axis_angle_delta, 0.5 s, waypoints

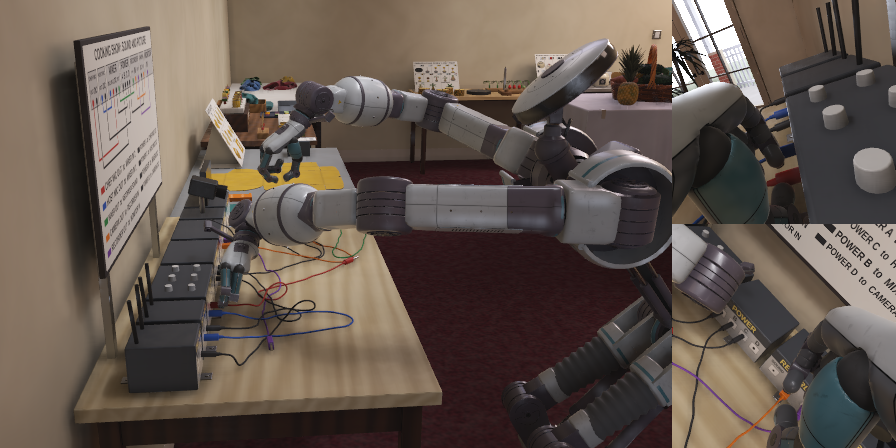R 780 -385 228, 0 -1 -100, 93 37 0, 5, tips 24 40 134, 26 76 135, 9 55 93. L 922 15 33, 25 37 -89, 11 -93 -36, 8, tips 24 -38 133, 26 -79 136, 9 -54 93. Base. Camera 791 1507 702, -8 -95 -30, -100 9 0

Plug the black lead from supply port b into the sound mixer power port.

right position: 0.8 -2.6 -2.0; rotation: 0.18 0.04 -0.98 14.4; gripper: 1.3; thumb: 0.0 -0.6 0.0; index: -0.1 0.6 0.0; middle: 0.0 -0.1 -0.1
left position: -3.1 -0.7 6.0; gripper: 0.8; thumb: 0.0 0.0 0.0; index: -0.1 0.0 0.0; middle: 0.0 0.0 0.0
base: 0.0 0.0 0.0
